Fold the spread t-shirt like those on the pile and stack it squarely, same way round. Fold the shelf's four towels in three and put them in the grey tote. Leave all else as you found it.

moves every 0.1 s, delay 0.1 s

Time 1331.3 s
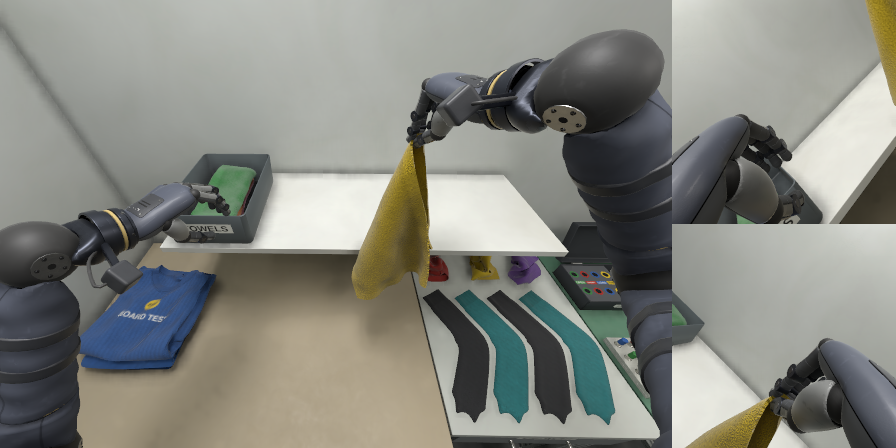C543 R535548350485588545472452583000t516541624i522551626m505550626r488547622l473549609e608573298 L447583339528583549458556429034t515478624i521429625m504428625r487428622l472426609e400622259 E500543

B498500500
B491500500
B479500500
R500498495 B466500500
B455500500
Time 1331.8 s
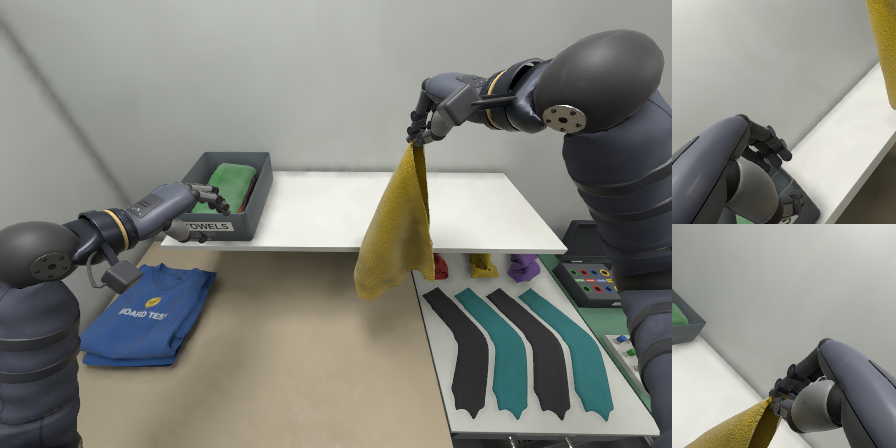C544 R535549350485588545472453584000t516541624i522551626m505550626r488547622l473549609e607572296 L447583338528583548458556428034t515478624i521429625m504428625r487428622l472426609e400622257 E500543

B447500501
B440500501
B437500501
B436500500
B438500500
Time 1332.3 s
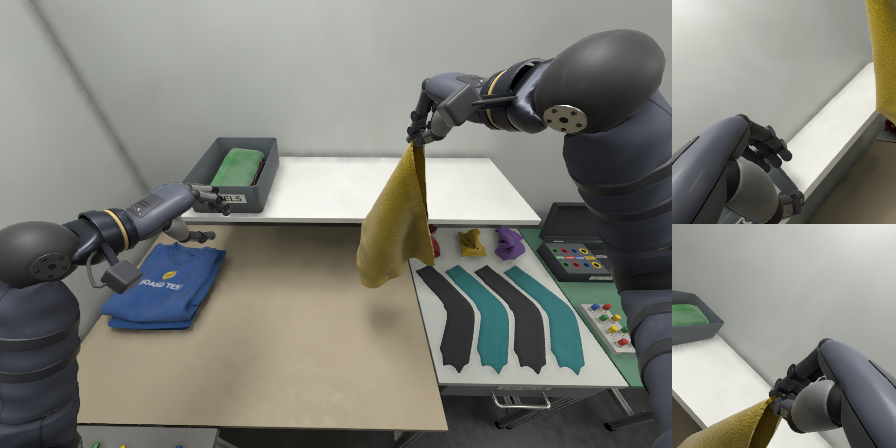C543 R535548350485588545472452583000t516541624i522551626m505550626r488547622l473549609e607573295 L447583339528583549458556429034t515478624i521429625m504428625r487428622l472426609e400622256 E500543

B442500500
B449500501
B459500501
B470500500
B482500500
